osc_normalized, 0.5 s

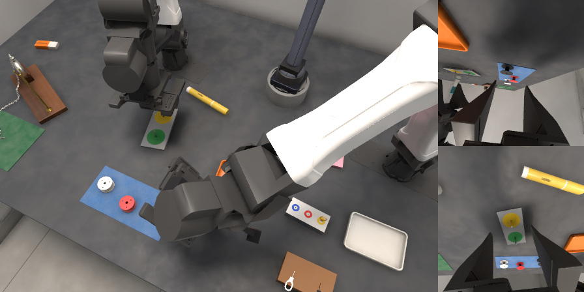R 221 -213 860, 14 6 -99, -36 93 0, 75. L 404 -29 856, 9 -73 -67, 99 12 1, 56. Camera 502 131 1385, -42 -28 -86, -54 84 -1

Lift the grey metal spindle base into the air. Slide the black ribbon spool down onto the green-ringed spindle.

[-0.009, -0.002, -0.068, -0.006, 0.012, 0.003, -1.00, -0.012, -0.076, -0.030, -0.058, -0.015, -0.002, -0.50]
